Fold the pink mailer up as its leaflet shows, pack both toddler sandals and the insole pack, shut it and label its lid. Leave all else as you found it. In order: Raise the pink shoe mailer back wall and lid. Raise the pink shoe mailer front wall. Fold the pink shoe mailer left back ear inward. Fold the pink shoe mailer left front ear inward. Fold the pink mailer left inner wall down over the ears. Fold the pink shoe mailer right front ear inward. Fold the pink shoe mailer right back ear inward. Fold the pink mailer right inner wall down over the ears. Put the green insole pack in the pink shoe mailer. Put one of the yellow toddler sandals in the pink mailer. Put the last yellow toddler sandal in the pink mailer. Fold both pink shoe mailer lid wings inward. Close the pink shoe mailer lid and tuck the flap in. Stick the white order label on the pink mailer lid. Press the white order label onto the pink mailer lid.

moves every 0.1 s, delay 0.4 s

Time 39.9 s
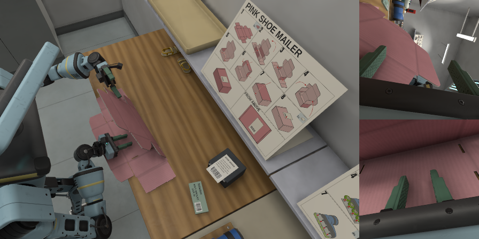C557 R442774398577538551555500416040e419776300 L435722441556488418490401508110e334749474

R492482489496500499494 L534513511518493506500
R479477481494498493500e502500498 L527513507519493507500
R467485473491495488496e501501489 L519513507516493506500
R464491470489492484500e501501482 L503510517509496504500
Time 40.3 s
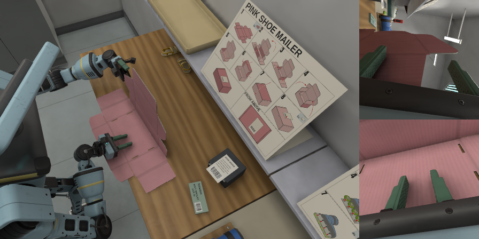C557 R442774398577538551555500416040e419776300 L450723450559482421482402509110e346750471

R467493471487490480500e504498480 L487506528
R472497474482487473500e512494477 L480504533499501501500
R477500476479484467500e519489475 L480504532498501501497
R479502476477483465500e522486474 L481505531500501501500
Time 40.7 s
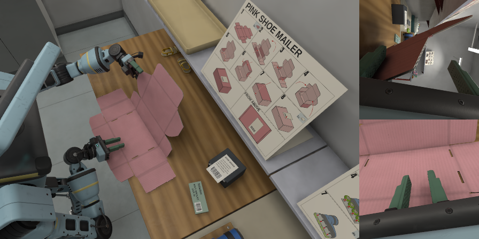C557 R433767390579535550557487419030e419776298 L462728454567507426491402483110e353742474

R480503477477483465504e522484475 L481507530503500502483
R487511482477483465500e525480474 L483512528508498505500
R496519487477483465505e527475475 L485518522513497507487
R502525490477483465500e527472477 L488518511511498506500
